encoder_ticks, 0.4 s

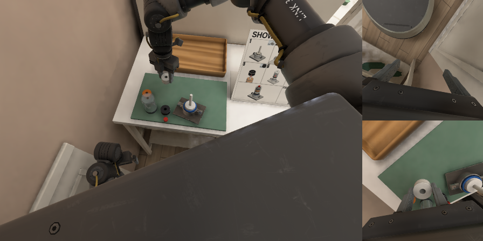R joints 98 13 -119 85 -63 10 36, 567 -139 909, 1 0 -100, -80 -60 -1, 43. L joints -8 2 -13 104 -14 -99 18, 335 186 665, -4 5 -100, 16 99 4, 110. Torso joints 764. Camera 107 -24 1439, 40 -16 -90, -38 -93 0
3168,2195,694,3019,1326,2160,2452,43,1956,2067,1901,3236,1886,920,2250,110,764

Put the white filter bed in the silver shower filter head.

3260,2301,709,3325,1310,2122,2448,33,1956,2068,1900,3236,1886,921,2251,110,765
